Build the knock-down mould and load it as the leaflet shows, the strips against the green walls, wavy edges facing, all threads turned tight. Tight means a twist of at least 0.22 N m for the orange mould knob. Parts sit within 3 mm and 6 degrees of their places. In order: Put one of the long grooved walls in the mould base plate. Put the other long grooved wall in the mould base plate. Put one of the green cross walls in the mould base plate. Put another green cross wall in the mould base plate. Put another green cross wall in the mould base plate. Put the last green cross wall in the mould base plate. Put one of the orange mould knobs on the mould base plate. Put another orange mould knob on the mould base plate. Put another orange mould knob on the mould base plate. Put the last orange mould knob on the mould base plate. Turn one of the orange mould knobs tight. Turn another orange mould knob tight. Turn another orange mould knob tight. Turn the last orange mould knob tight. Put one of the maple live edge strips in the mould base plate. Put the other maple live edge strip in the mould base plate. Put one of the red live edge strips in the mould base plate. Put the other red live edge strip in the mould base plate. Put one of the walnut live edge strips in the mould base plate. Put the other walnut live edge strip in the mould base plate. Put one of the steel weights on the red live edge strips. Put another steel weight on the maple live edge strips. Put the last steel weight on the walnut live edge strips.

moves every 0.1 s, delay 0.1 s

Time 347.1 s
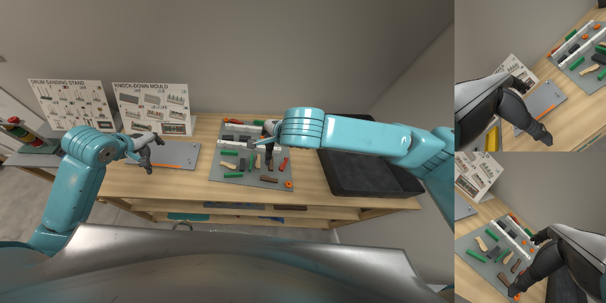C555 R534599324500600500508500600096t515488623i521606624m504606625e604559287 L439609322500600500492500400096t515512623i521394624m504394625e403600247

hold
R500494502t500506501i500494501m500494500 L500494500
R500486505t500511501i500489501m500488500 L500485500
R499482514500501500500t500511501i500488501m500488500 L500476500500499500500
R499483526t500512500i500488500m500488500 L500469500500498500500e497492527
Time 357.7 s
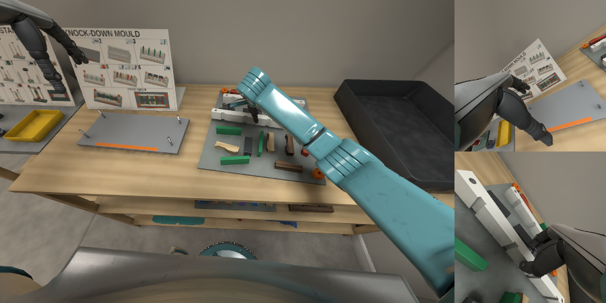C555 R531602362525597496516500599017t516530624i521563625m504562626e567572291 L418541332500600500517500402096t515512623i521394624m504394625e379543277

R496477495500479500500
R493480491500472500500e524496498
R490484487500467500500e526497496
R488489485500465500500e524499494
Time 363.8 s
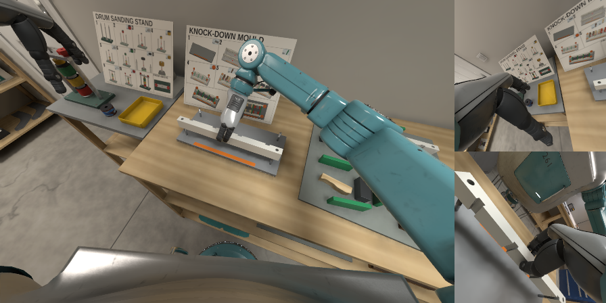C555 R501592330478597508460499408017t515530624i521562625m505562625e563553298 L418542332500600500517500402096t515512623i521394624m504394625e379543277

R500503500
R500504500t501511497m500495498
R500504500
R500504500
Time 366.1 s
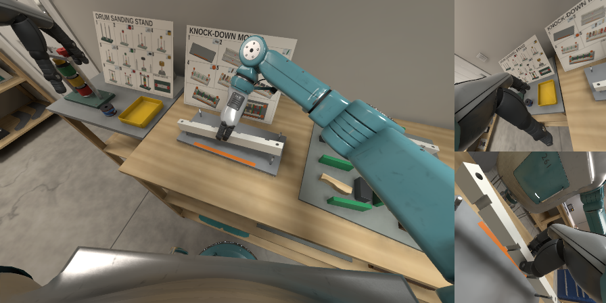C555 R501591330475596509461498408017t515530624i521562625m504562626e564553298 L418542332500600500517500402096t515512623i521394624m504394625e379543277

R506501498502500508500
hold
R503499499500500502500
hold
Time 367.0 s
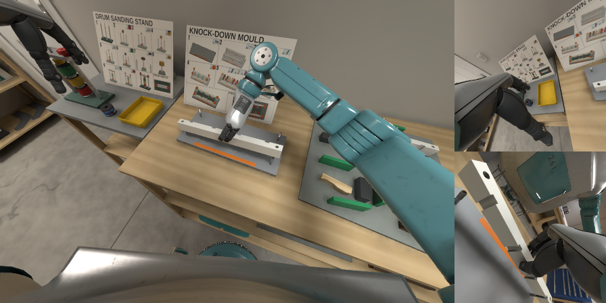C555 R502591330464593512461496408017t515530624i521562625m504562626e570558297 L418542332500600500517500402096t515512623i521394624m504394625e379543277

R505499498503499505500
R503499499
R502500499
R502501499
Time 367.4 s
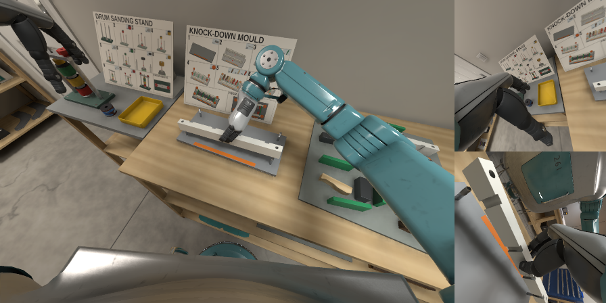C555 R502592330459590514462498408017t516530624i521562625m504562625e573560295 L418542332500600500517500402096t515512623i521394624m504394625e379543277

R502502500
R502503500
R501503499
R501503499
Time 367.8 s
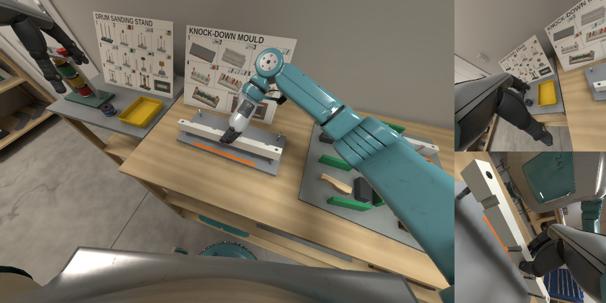C555 R503593330459590514462498408017t516530624i521562625m505562625e573561295 L418542332500600500517500402096t515512623i521394624m504394625e379543277

R501503500
R501502500t501512497
hold
hold
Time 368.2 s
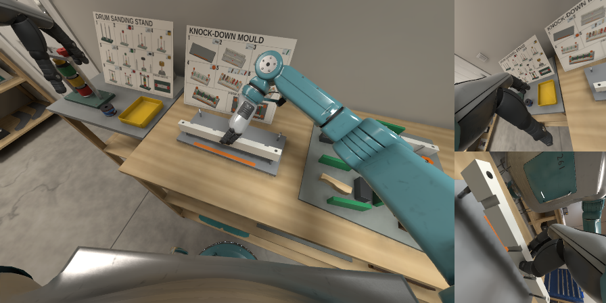C555 R503594330459590514462498408017t516530624i521562625m505562625e573561295 L418542332500600500517500402096t515512623i521394624m504394625e379543277

hold
R501494500
R501489500
R501485499
R502486499e504491502
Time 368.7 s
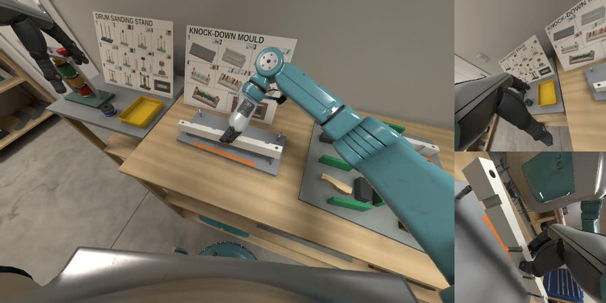C555 R502592330459590514462498408017t515530624i521562625m505562625e573561295 L418542332500600500517500402096t515512623i521394624m504394625e379543276

R502490499
hold
hold
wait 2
R503498499502500504500
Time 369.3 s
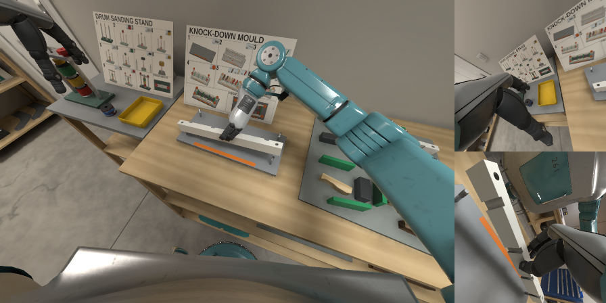C555 R503589330459590514462498408017t516530625i521562625m505562625e574558296 L418542332500600500517500402096t515512623i521394624m504394625e379543277

R505498498504500507500
R506499497505500508500
R506500497504500508500
R504500498502500505500t501512496i500491497m499497499
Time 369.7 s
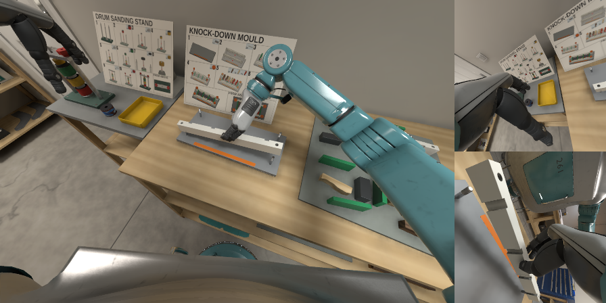C555 R503589329453586519462499407016t515530624i521563625m505560625e578561294 L418542332500600500517500402096t515512623i521394624m504394625e379543277

hold
hold
hold
hold
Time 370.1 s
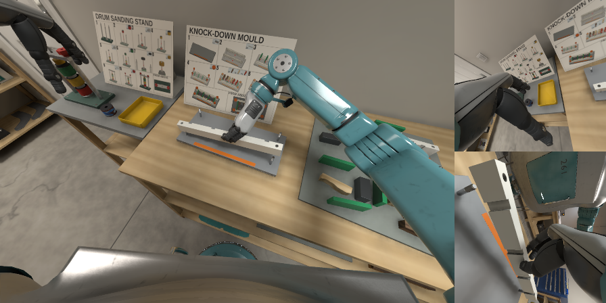C555 R504590329449584520462499407016t515530624i521562625m503560625e580563293 L418542332500600500517500402096t515512623i521394624m504394625e379543277

R503499500499500503500
R504499500498500506500
R505499500498501506500
R504499499498501506500t502511497m501498499
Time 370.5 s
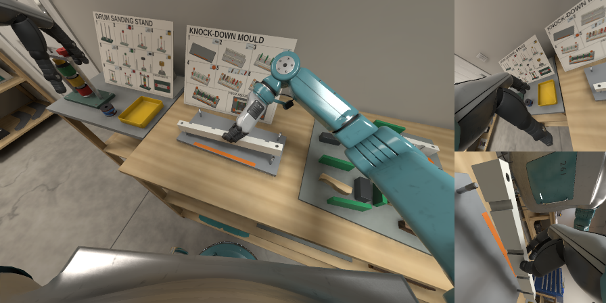C555 R504590329445581519462495408014t514531624i521563625m503558624e581564292 L418542332500600500517500402096t515512623i521394624m504394625e379543277

R504499499498500507500
R504499499498500506500
R504499499498500504500
R502499499
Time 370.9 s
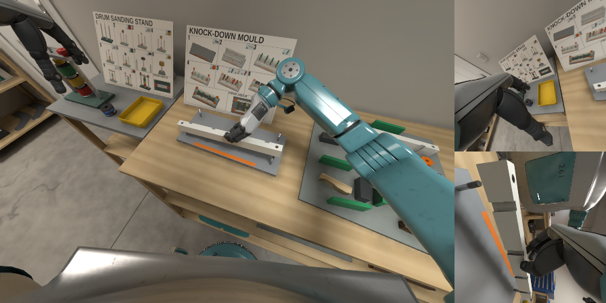C555 R505590329438577517462490408014t514531624i521563625m504557623e582567290 L418542332500600500517500402096t515512623i521394624m504394625e379543276

R502501500
R502502500
R501503499
R501504499
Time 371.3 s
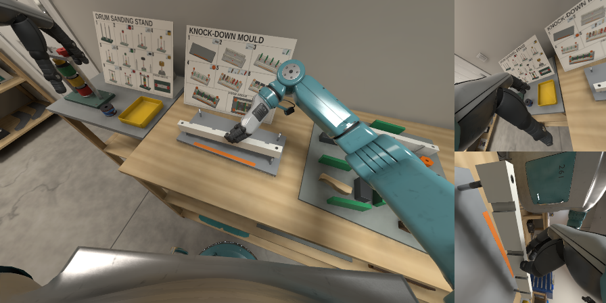C555 R505591329437576516462489408014t514531624i521563625m504557623e582568290 L418542332500600500517500402096t515512623i521394624m504394625e379543277

R501504499
R501503500
Rt503511497
R500501500
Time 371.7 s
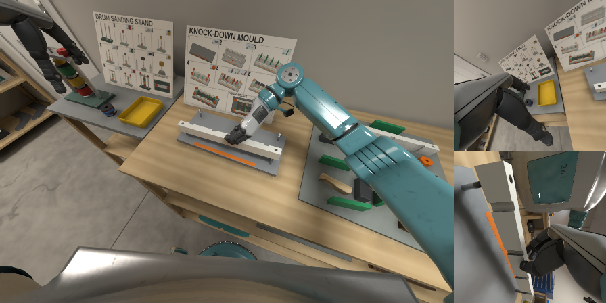C555 R505592329437576517462489408013t514531624i521563625m504557623e582569289 L418542332500600500517500402096t515512623i521394624m504394625e379543277

hold
hold
hold
R501492499
R501486499
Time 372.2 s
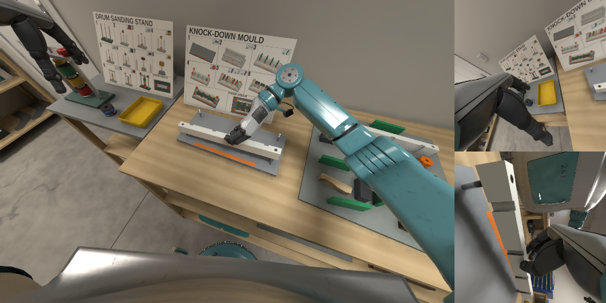C555 R505593329437576517462489408014t515531624i521563625m504557623e582569289 L418542332500600500517500402096t515512623i521394624m504394625e379543277

R501482500
R501483500t500510498i499493498
R500491500i500499500m500499500
Rt498492503i500505503m500502502
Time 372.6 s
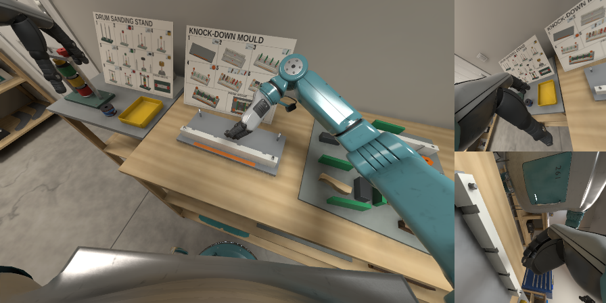C555 R505587329437576517462489408000t517541621i521554623m504557623e582567291 L418542332500600500517500402096t515512623i521394624m504394625e379543277

R500500500t499496503i501502502m500499502
Rt499499502i500499501m500498501
Rt500503500i500495500m500496500
Rt500505500m500495500
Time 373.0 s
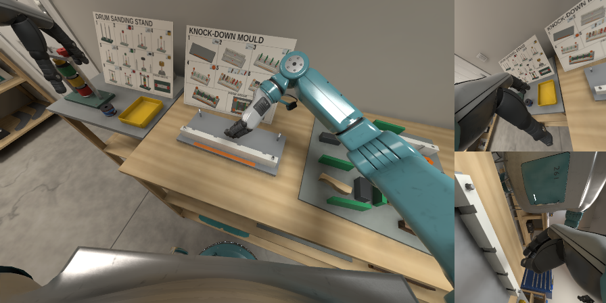C555 R505586329437576516462489408004t515537624i521557625m504556625e582566291 L418542332500600500517500402096t515512623i521394624m504394625e379543277

Rt500505500i500495500m500496500
R502500500500501500500t500496500i500504500m500504500
R509500501500504499500t500489500i500511500m500511500
R519501502499508498500t500484500i500516500m500515500
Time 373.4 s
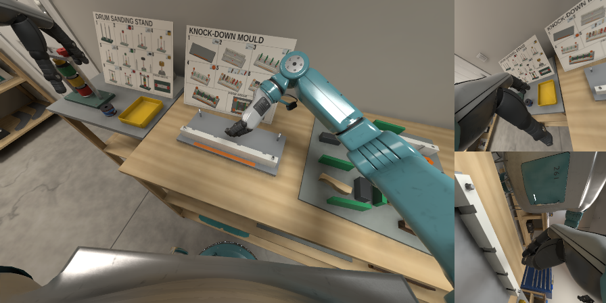C555 R506586329438576517462489408000t515541625i521553626m504553625e583566291 L418542332500600500517500402096t515512623i521394624m504394625e379543277

R529502502499513497500t500485500i500515500m500515500
R535502503499517497500i500509500
R541502504498523496500
R546502504496527495500
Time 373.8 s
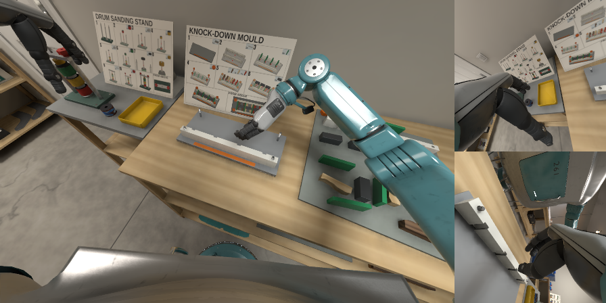C555 R517587330444579526446490417032t515524624i521571625m504570625e593568285 L418542332500600500517500402096t515512623i521394624m504394625e379543277

R548502504495530495500e544495469
R548502505495531495500
R546502504495532495500
R543502505494532496500
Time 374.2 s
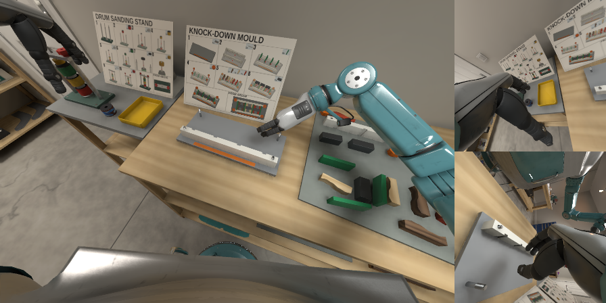C555 R538588333466585541415491448035t515522624i521572626m504572625e611567272 L418542332500600500517500402096t515512623i521394624m504394625e379543277

R541502505493532497500
R541502506493532498500
R540502506493532499500
R540502506493532500500
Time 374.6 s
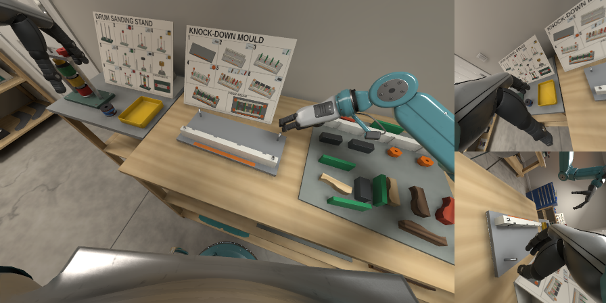C555 R557589335491590543400493494035t515522624i521572626m504572625e622563260 L418542332500600500517500402096t515512623i521394624m504394625e379543277

R540502506493532500500
R539502506493533501500
R539502506493533502500
R540502506493532503500
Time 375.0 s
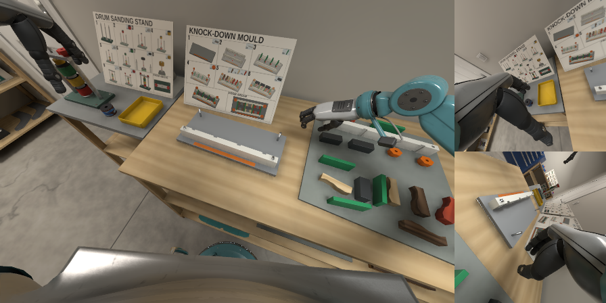C555 R575590337509594533409494541035t515522624i521572626m504572625e628558253 L418542332500600500517500402096t515512623i521394624m504394625e379543277

R541502507494532503500
R542502507494532504500
R543502507495533505500
R544502507496533505500
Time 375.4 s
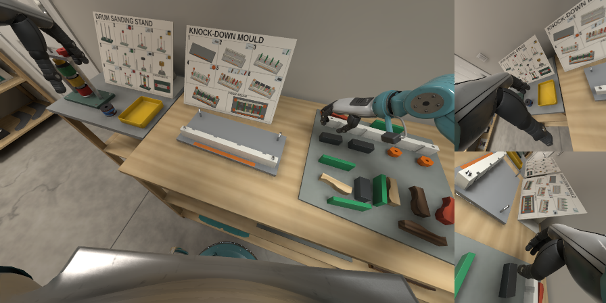C555 R592591339516597518438496579035t515522624i521572626m504572625e630555248 L418542332500600500517500402096t515512623i521394624m504394625e379543277

R545503507496532506500
R547503507497532506500e502495498
R549503507498532506500
R551502507498532507500
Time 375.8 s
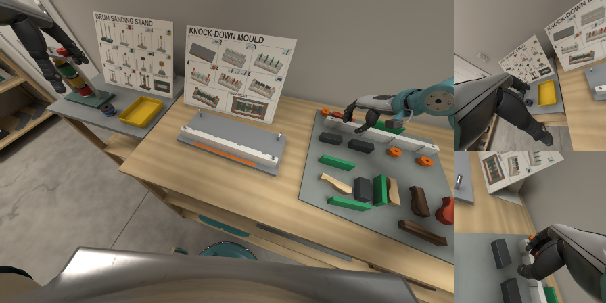C555 R612592341513599505482498598035t515522624i521572626m504572625e631554247 L418542332500600500517500402096t515512623i521394624m504394625e379543277

R551503507499530507500
R549503506500527505500
R543503505501522504500
R536503504501517503500
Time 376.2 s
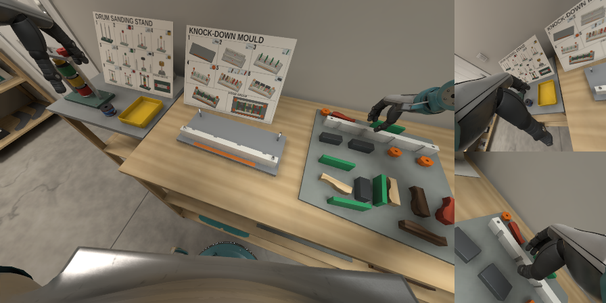C555 R633593344504600499526500597035t515522624i521572626m504572625e630554249 L418542332500600500517500402096t515512623i521394624m504394625e379543277

R525506503501511501500
R516508502501506500500
R507507501500502500500
R502503501
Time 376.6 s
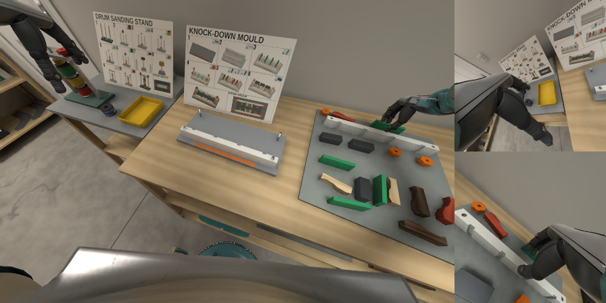C555 R644596345500600500543500590035t515522624i521572626m504572625e629555251 L418542332500600500517500402096t515512623i521394624m504394625e379543277

hold
hold
hold
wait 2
R500512500
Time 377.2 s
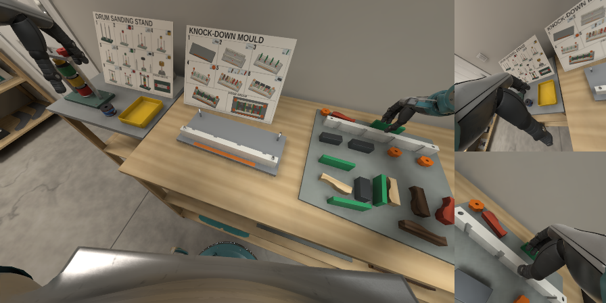C555 R645597345500600500543500590035t515522624i521572626m504572625e629555251 L418542332500600500517500402096t515512623i521394624m504394625e379543277

R499524500
R499526500
R500520500
R500511500501501500500
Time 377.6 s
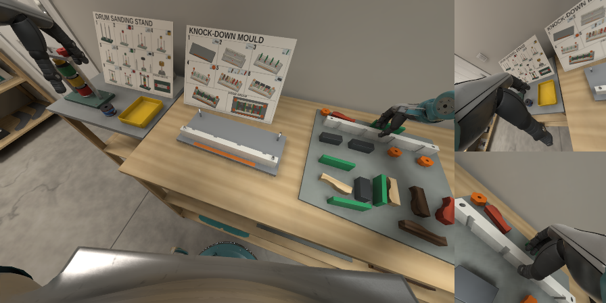C555 R645604345500600499543500590035t515522624i521572626m504572625e628558251 L418542332500600500517500402096t515512623i521394624m504394625e379543277

hold
R500500500500500500500
hold
hold
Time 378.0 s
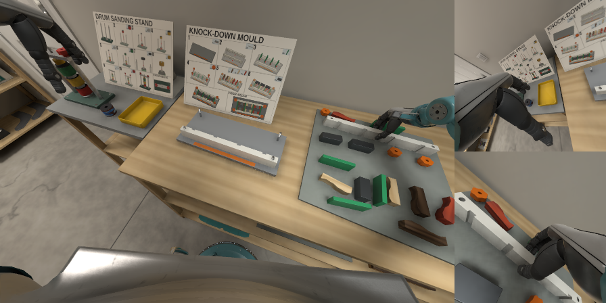C555 R645607345500600500544500590035t515522624i521572626m504572625e628559251 L418542332500600500517500402096t515512623i521394624m504394625e379543277

Rt500503500i500497500m500498500
Rt500505500i500495500m500496500
Rt500505500i500494500m500496500
Rt500505500i500494500m500496500
Rt500504500i500494500m500496500
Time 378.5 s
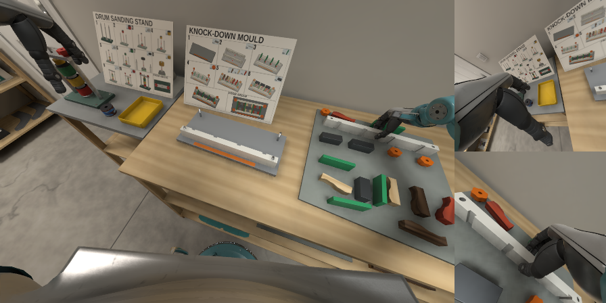C555 R645607345500600500544500590025t515527624i521566626m504568625e628559251 L418542332500600500517500402096t515512623i521394624m504394625e379543277

Rt500504500i500494500m500496500
Rt500504500i500499500m500496500
Rt500499500m500496500
Rt500501500i500498499m499500500
Rt500506498i500493498m500499499
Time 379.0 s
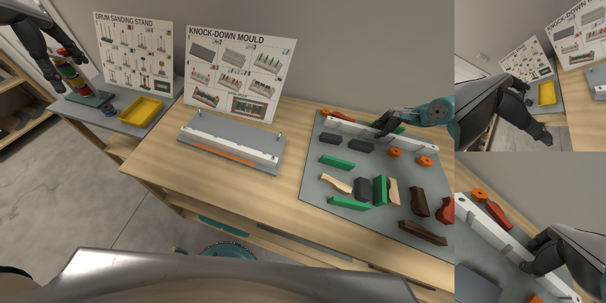C555 R645607345500600500544500590020t515529625i521564626m504563626e628559251 L418542332500600500517500402096t515512623i521394624m504394625e379543277

Rt501511497i500491498m500498499
Rt501514496i499490497m500497498
R500499500t501513497m500497499
R500494500i499490497
R500488500
R500483500
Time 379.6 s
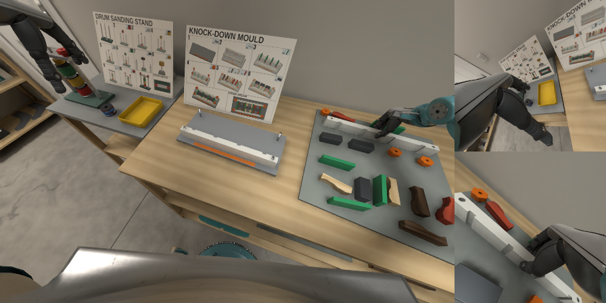C555 R644606345500600500544500590017t515530624i521562626m504563625e628559251 L418542332500600500517500402096t515512623i521394624m504394625e379543277

R500482500
R499480500
R497477500
R487476501
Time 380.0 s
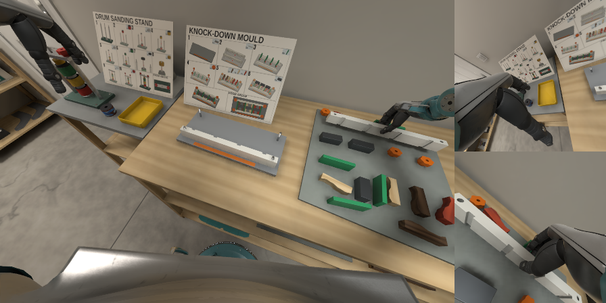C555 R644599345500600500544500590017t515530625i521562626m504564625e629556251 L418542332500600500517500402096t515512623i521394624m504394625e379543277

R476478502
R462484503e499496505
R452491504500499500500
R444496504
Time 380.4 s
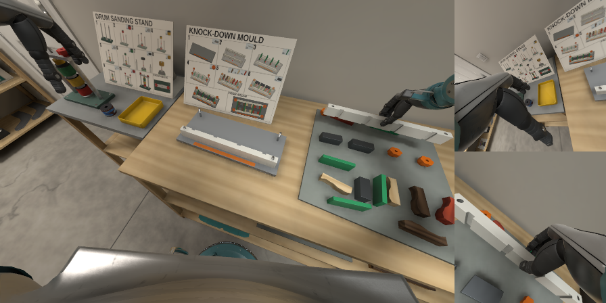C555 R635591346500600500544500590017t515530625i521562626m504564625e629554252 L418542332500600500517500402096t515512623i521394624m504394625e379543277

R439499505
R437499505
R436499505500499501500
R436499505
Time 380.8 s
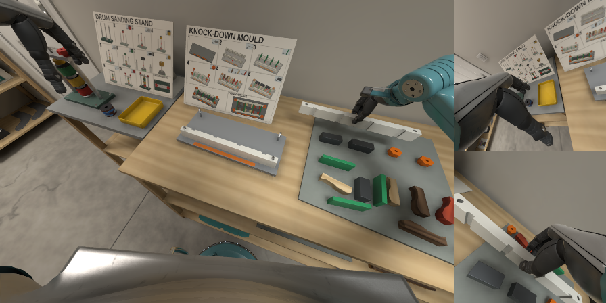C555 R610590348500600500543500590017t515530625i521562626m504564625e625558259 L418542332500600500517500402096t515512623i521394624m504394625e379543277

R436500505
R437499505500499500500e472507531
R437499505e469505531
R437499505500499500500e465505531
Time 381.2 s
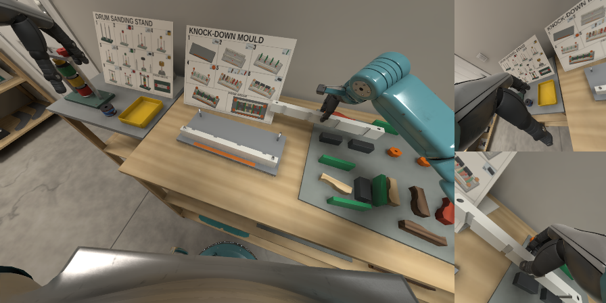C555 R583590350500600500542500591017t515530625i521562626m504564625e614563271 L418542332500600500517500402096t515512623i521394624m504394625e379543277

R436499505e461505530
R436499505e457504529
R436499505500499500500e455502526
R438500505e454500523
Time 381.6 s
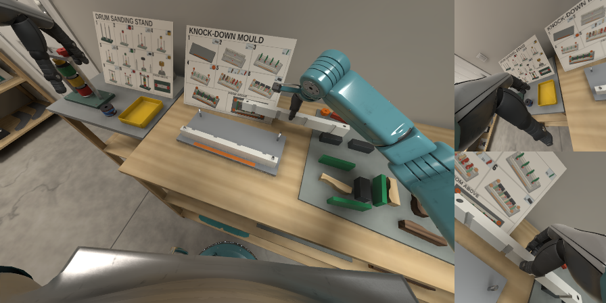C555 R556590353500600500542500591017t515530625i521562626m504564625e598565284 L418542332500600500517500402096t515512623i521394624m504394625e379543277

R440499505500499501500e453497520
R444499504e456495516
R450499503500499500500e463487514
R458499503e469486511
